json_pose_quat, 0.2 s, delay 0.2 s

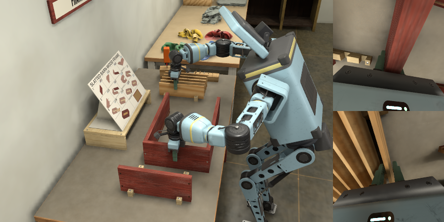R 647 -116 82, 0 -1 -100, -16 99 -1, 24. L 404 502 67, 0 0 -100, 17 -99 0, 19. Base. Camera -59 1610 1117, 35 -76 -55, -92 -39 -3
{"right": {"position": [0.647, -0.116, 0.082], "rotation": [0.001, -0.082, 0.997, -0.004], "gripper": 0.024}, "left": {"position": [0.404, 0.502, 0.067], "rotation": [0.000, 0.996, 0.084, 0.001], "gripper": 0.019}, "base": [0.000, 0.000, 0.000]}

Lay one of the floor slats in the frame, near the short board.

{"right": {"position": [0.647, -0.116, 0.083], "gripper": 0.000}, "left": {"position": [0.403, 0.506, 0.065], "rotation": [-0.001, 0.996, 0.087, 0.005], "gripper": 0.000}}
